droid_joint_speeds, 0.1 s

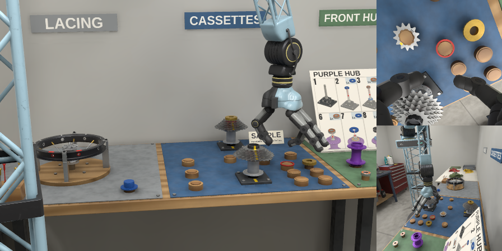R joints -30 75 -6 86 18 20 63, 672 297 89, 0 0 -100, 64 -77 0, 48, tips 0 -37 162, 30 124 157, 0 33 160, -30 124 156. Torso joints 926. Base. Camera -48 -920 489, 32 92 -24, 94 -33 -2

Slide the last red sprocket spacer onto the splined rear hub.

[-0.03, 0.16, -0.08, -0.29, 0.08, 0.17, 0.15, 0.66, 0.000, -0.003, -0.033, 0.000, 0.015, -0.005, 0.000, 0.027, 0.004, 0.000, 0.000, 0.000, 0.000, 0.000, 0.000, 0.00]
